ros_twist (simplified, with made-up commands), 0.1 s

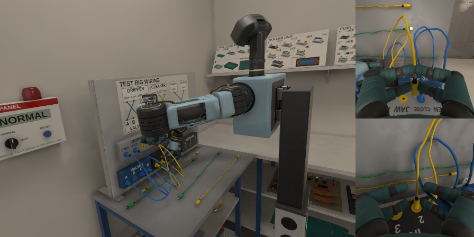R 515 85 88, 14 32 -94, -2 95 32, 24, tips 19 -18 109, 19 22 110, -19 18 109, -19 -18 109. L 447 257 264, 0 0 -100, -1 100 0, 0, tips 19 5 106, 19 -6 106, -19 -11 107, -19 11 106. Base. Camera -190 874 602, 60 -76 -23, -79 -60 -8

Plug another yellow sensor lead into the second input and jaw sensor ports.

right_twist: {linear: {x: -0.032, y: -0.158, z: 0.006}, angular: {x: -0.66, y: 0.13, z: 0.00}}
right_gripper: {position: 0.023}
right_thumb: {thumb_x: 0.000, thumb_y: 0.000, thumb_z: 0.000}
right_index: {index_x: 0.000, index_y: 0.000, index_z: 0.000}
right_middle: {middle_x: 0.000, middle_y: 0.000, middle_z: 0.000}
right_ring: {ring_x: 0.000, ring_y: 0.000, ring_z: 0.000}
left_twist: {linear: {x: 0.110, y: -0.095, z: -0.081}, angular: {x: 0.00, y: 0.00, z: 0.00}}
left_gripper: {position: 0.000}
left_thumb: {thumb_x: 0.000, thumb_y: 0.000, thumb_z: 0.000}
left_index: {index_x: 0.000, index_y: 0.000, index_z: 0.000}
left_middle: {middle_x: 0.000, middle_y: 0.000, middle_z: 0.000}
left_ring: {ring_x: 0.000, ring_y: 0.000, ring_z: 0.000}
cmd_vel: {linear: {x: 0.000, y: 0.000}, angular: {z: 0.00}}
